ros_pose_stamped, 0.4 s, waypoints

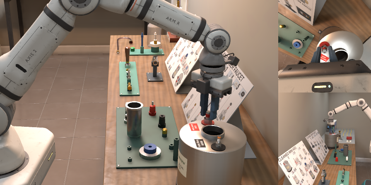R 648 131 1022, 1 0 -100, 74 -68 0, 23. Camera 546 -947 1556, -8 91 -40, 100 10 1
pose: {position: {x: 0.6483, y: 0.1307, z: 1.0221}, orientation: {x: 0.916, y: 0.402, z: 0.002, w: 0.001}}
gripper: {position: 0.0230}

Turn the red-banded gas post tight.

pose: {position: {x: 0.6484, y: 0.1308, z: 1.0226}, orientation: {x: 0.715, y: 0.699, z: 0.000, w: 0.003}}
